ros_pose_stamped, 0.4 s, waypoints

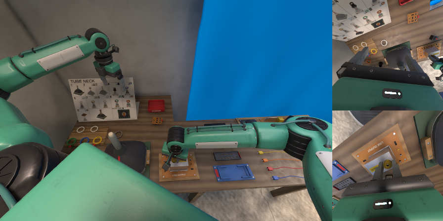R 365 119 100, 1 0 -100, -21 98 0, 26. L 468 512 351, 0 0 -100, 0 -100 0, 110. Base. Camera 126 40 727, 61 31 -73, 46 -89 0
right_pose: {position: {x: 0.3650, y: 0.1192, z: 0.0998}, orientation: {x: -0.103, y: 0.995, z: 0.002, w: 0.004}}
right_gripper: {position: 0.0256}
left_pose: {position: {x: 0.4683, y: 0.5115, z: 0.3512}, orientation: {x: 1.000, y: 0.000, z: -0.001, w: 0.001}}
left_gripper: {position: 0.1100}
base: {forward: 0.0000, left: 0.0000, turn_left: 0.000}

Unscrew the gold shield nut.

right_pose: {position: {x: 0.3650, y: 0.1187, z: 0.0987}, orientation: {x: -0.566, y: 0.825, z: -0.001, w: 0.002}}
right_gripper: {position: 0.0000}
left_pose: {position: {x: 0.4686, y: 0.5112, z: 0.3507}, orientation: {x: 1.000, y: 0.000, z: -0.001, w: 0.000}}
base: {forward: 0.0001, left: 0.0001, turn_left: 0.000}
